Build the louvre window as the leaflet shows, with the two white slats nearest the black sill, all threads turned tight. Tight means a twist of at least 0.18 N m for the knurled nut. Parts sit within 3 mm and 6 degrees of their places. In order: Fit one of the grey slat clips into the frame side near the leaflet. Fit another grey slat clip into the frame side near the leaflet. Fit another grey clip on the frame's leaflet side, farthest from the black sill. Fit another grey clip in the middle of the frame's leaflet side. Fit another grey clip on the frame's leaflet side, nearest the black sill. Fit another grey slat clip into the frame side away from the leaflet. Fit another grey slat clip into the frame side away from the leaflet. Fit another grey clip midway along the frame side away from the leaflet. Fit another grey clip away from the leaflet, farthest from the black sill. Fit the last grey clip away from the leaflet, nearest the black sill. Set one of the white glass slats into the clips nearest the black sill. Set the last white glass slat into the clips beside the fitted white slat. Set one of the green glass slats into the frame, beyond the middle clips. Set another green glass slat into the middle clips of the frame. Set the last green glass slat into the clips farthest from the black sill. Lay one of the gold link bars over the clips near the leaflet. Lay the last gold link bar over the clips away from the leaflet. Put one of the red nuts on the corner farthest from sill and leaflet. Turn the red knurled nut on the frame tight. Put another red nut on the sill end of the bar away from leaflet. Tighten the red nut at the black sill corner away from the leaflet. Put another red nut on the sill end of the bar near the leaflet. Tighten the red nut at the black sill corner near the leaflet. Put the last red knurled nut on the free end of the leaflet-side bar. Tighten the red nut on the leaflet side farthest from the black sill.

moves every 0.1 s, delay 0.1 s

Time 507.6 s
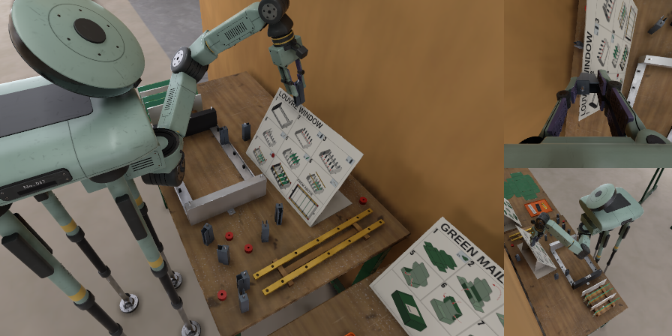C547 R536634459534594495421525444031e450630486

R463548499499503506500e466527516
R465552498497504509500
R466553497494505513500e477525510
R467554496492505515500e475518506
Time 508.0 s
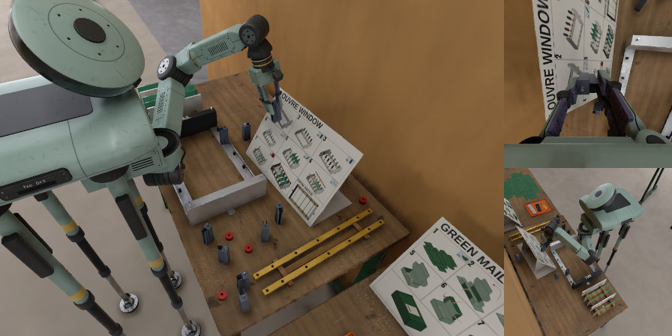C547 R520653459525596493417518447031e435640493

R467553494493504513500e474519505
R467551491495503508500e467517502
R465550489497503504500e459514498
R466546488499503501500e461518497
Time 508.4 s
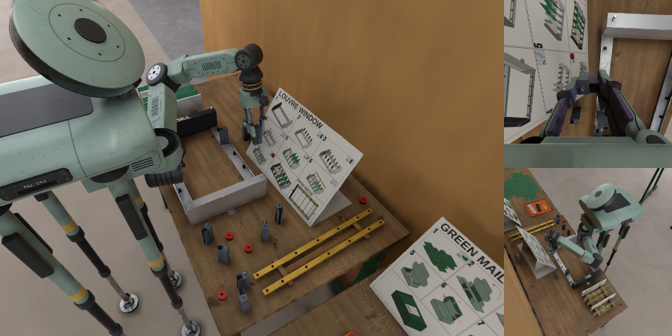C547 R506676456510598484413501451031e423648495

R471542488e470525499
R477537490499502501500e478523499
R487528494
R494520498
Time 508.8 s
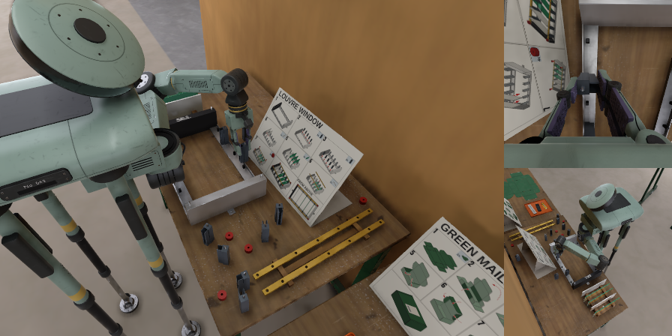C547 R495693451509598482411500454031e409657494

R499510500
R500503500
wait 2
R500501500
R500502500501500499500
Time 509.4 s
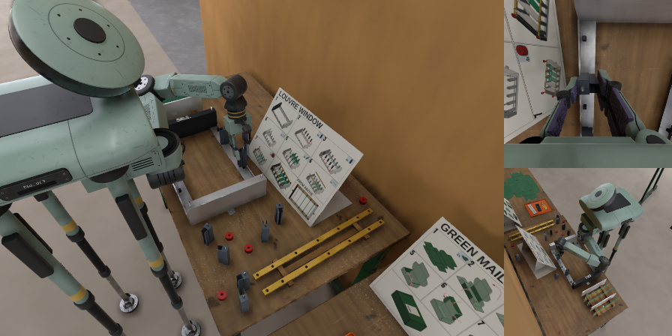C547 R494697451508598482411499454031e408660494

R500503500
R500504500
R500505500
R500504500
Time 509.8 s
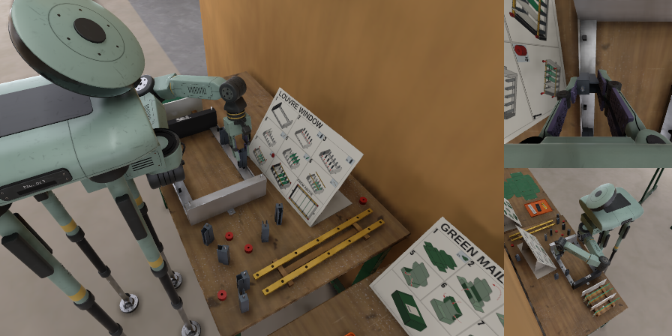C547 R494698451509598483411501454031e407661494

R500504500
R500504500
R500505500
R500505500
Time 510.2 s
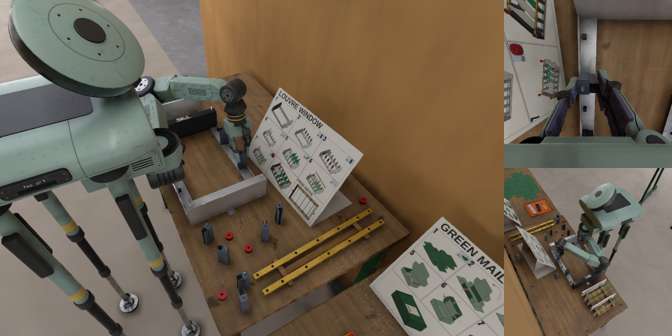C547 R494700451509598483411500454031e407661494

R500505500
R500504500
R500503500
hold
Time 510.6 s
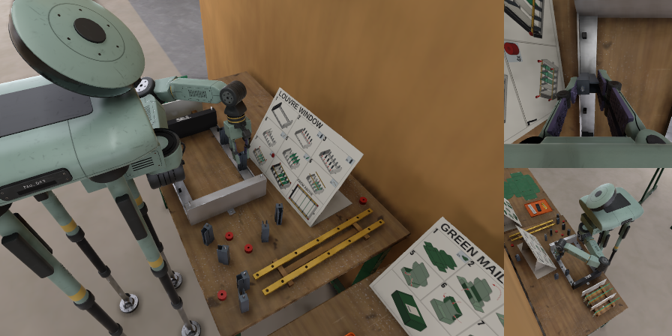C547 R494702451509598483411501454031e407663494

hold
R500500500
hold
hold
hold
R500500500500500500515
R500501500
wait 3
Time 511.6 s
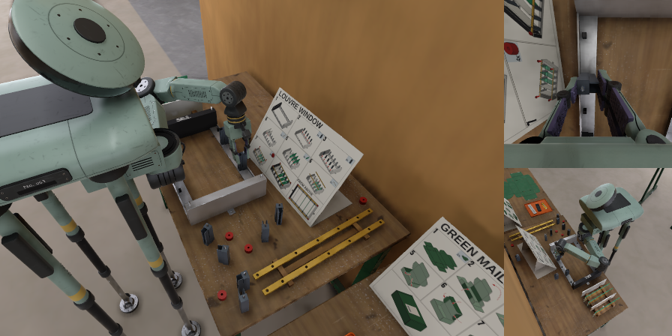C547 R494702451509598483411501454031e407663494

hold
hold
hold
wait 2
R500495500
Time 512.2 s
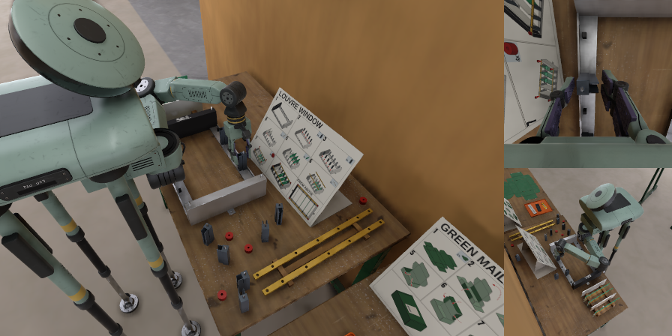C547 R494702451509598483411501454046e407663494

R500482500
R502470497500501500496
R505461491501502500500
R511463480502504501500
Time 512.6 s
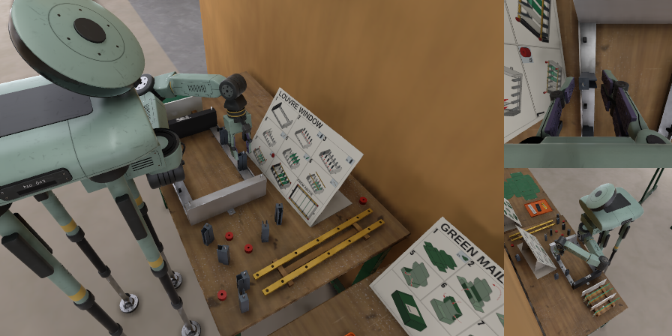C547 R494693450509598483411501455045e408659494

R520477464503506501500
R528491450505508502500
R530499445505509502500
R531500444505510501500e576476492
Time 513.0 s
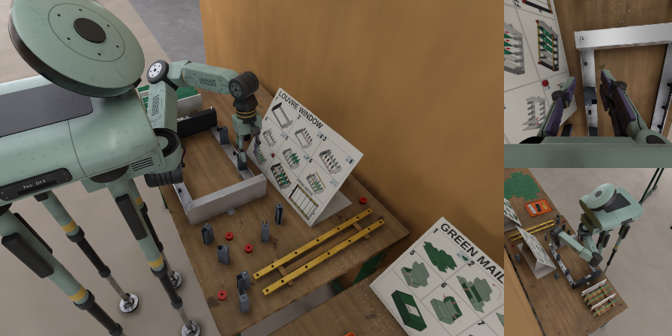C547 R503685434506599489407501463042e425646494

R530500445504510501500e585495490
R530501445504510501500e586498482
R530503446504510501500e581499474
R529504447504509501500e575499467
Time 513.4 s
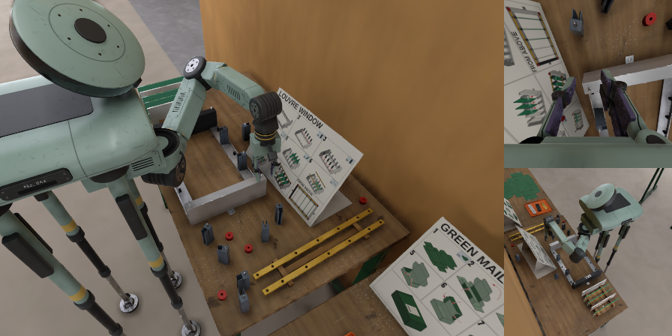C547 R516685411502600495403501477042e459639489

R525507453504508501500e561498466
R519510466503506501500e540497473
R511514481e521501486
R504514493
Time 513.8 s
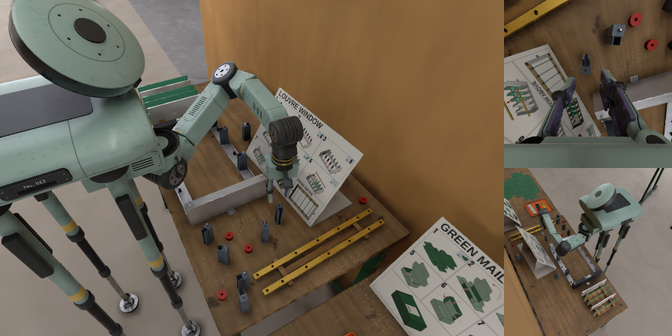C547 R525688394499600500401499487042e485638475

R501509499
hold
hold
R500500500500501500500
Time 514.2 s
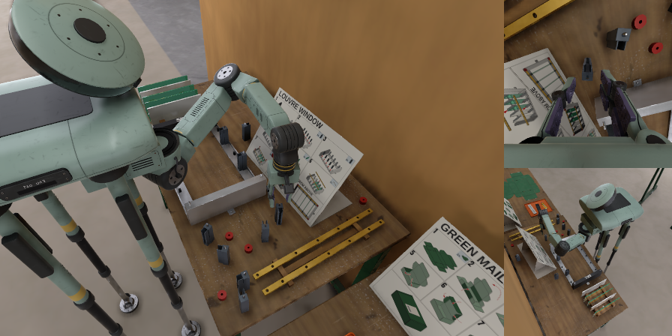C547 R525691393500600500401500487042e487639474

hold
hold
R500514500500501500491
R500528500500503500500
